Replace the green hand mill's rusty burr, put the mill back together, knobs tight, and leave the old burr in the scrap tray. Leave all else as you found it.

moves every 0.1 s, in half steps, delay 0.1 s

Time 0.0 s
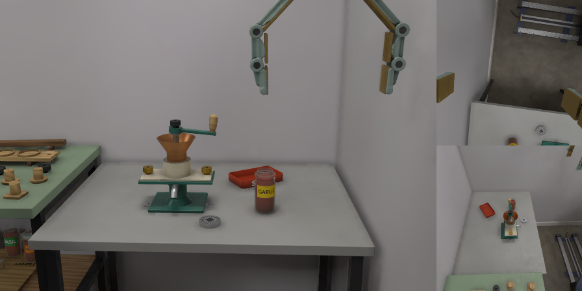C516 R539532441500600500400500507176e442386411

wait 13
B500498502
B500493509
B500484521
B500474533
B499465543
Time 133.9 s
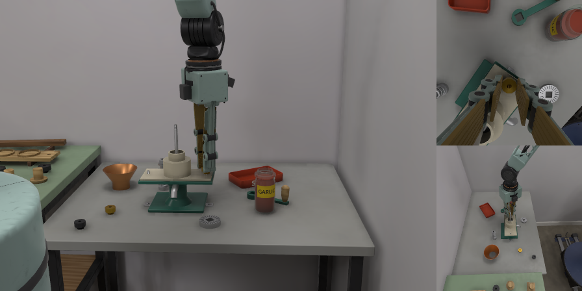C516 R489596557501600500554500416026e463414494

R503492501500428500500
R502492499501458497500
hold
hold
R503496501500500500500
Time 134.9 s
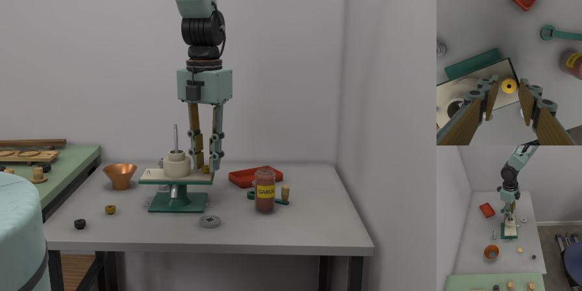C516 R490596557500600500583500445036e463414494

hold
R500500500500534500500
R500500500500566500500
R500500500500580500500
R500500500500580500500
R500500500500578500500
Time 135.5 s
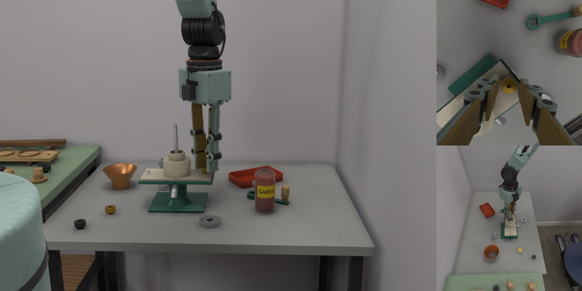C516 R490596557500600500543500410036e463414494

R500500500500578500500
R500500500500580500500
R500500500500580500500
R500500500500578500500
R500500500500578500500
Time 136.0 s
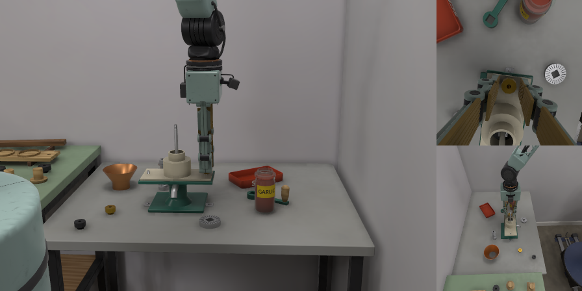C516 R490596557500600500478500403036e463414494

R500500500500578500500
R500500500500578500500
R500500500500580500500
R500500500500574500500
R500500500500546500500
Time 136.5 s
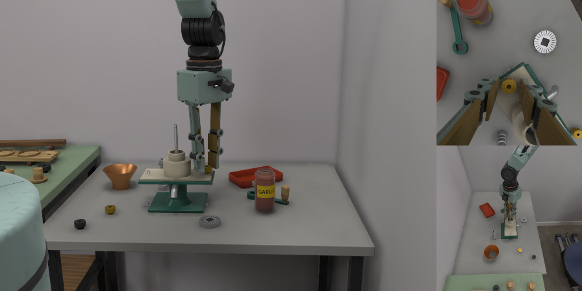C516 R490596557500600500418500443036e463415494

hold
hold
R500500500500498500464
hold
hold
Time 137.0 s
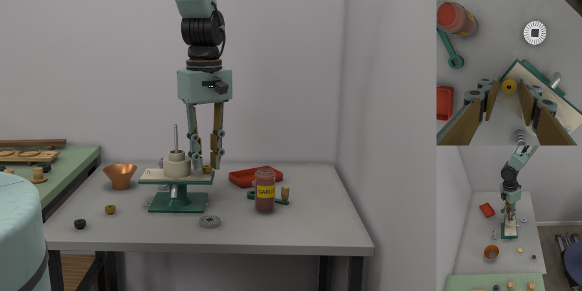C516 R490596557500600500411500454032e463415494

hold
hold
hold
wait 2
R500500500500468500500
R500500500500434500500
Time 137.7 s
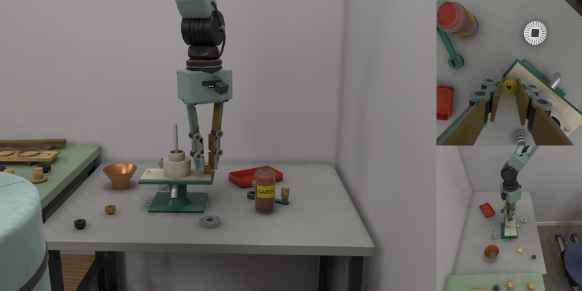C516 R490596557500600500412500452025e463415494

R500500500500422500500
R500500500500422500500
R500500500500420500500
R500500500500422500500
R500500500500422500500
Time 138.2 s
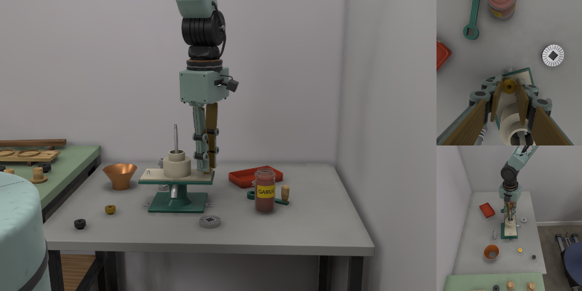C516 R490596557500600500467500406025e463415494

R500500500500420500500
R500498500500420500500
R500496500500422500500
R500496500500422500500
R500494500500420500500
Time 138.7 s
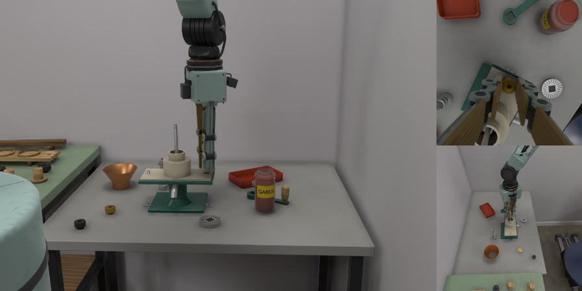C516 R490596557500600500539500408024e463415494

R500494500499420498500
R500492500500426500500
R500492500500454500500
hold
hold
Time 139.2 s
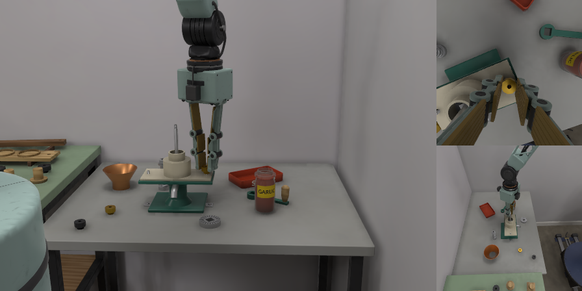C516 R490596557500600500584500445024e463415494

hold
R502496499
R502500499500500500512
hold
hold
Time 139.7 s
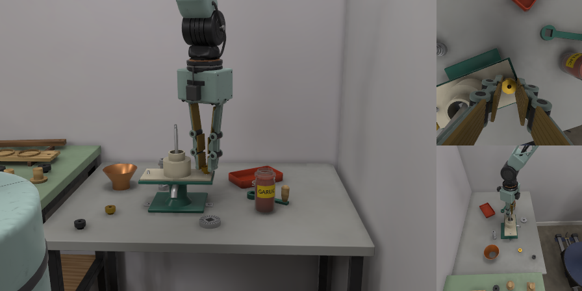C516 R490596557500600500584500445028e463415494

hold
hold
hold
R499500498500534500500
R497500499500568500500
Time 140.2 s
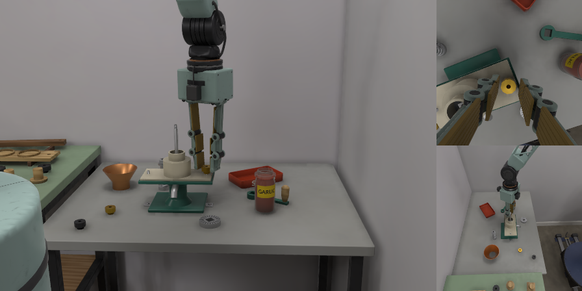C516 R490596557500600500578500437037e463415494

R500500500500580500500
R500502500500580500500
R500500500500580500500
R500500500500582500500
R500500500500582500500
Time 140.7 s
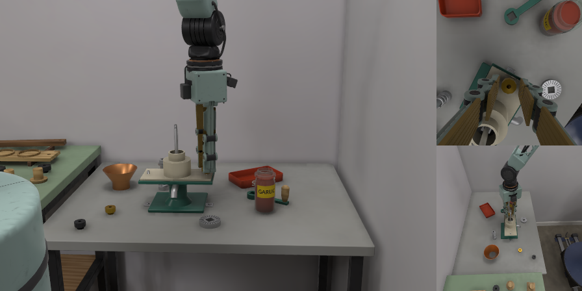C516 R490596557500600500513500401037e463415494

R500500500500580500500
R500500500500580500500
R500500500500580500500
R500500500500580500500
R500500500500580500500
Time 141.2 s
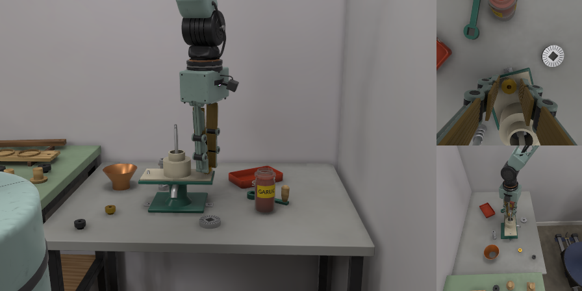C516 R490596557500600500441500419037e463415494

R500500500500580500500
R500500500500580500500
R500500500500580500500
R500500500500580500500
R500500500500580500500
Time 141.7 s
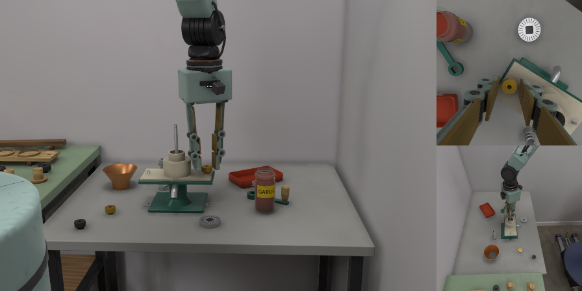C516 R490596557500600500402500482037e463415494

R500500500500580500500
R500500500500580500500
R500500500500580500500
R500500500500580500500
R500500500500580500500
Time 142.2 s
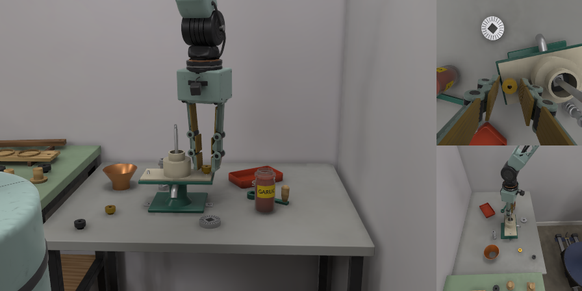C516 R490596557500600500416500554037e463415494

R500500500500576500500
R500500500500550500500
hold
hold
R500500500500500500463
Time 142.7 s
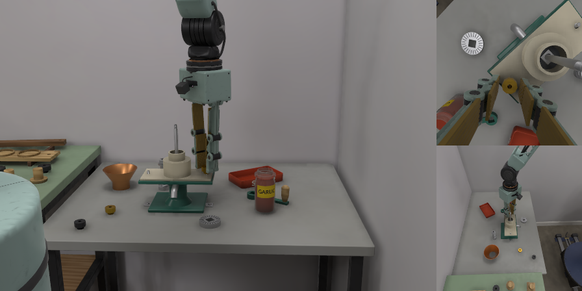C516 R490596557500600500441500581037e463415495

hold
hold
hold
hold
hold
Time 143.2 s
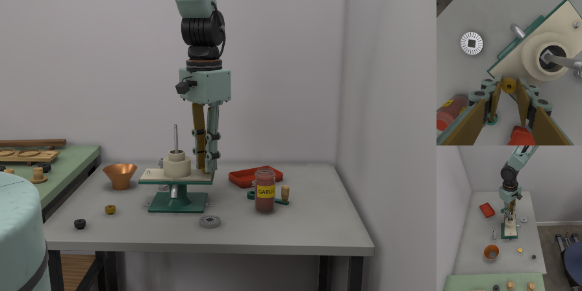C516 R490596557500600500442500581026e463415495

R500500500500466500500
R500500500500432500500
R502500499500420500500
R500500500500420500500
R500500500500420500500
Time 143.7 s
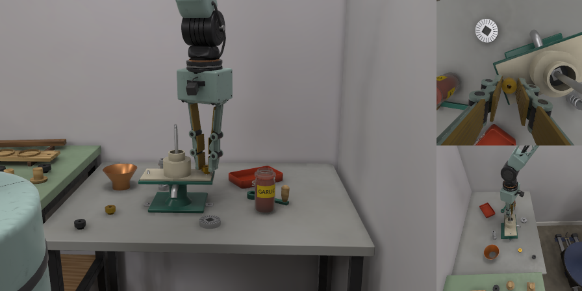C516 R490596557500600500408500539026e463415494

R500500500500420500500
R500498500500420500500
R500498500500420500500
R500500500499420498500
R500500500500420500500
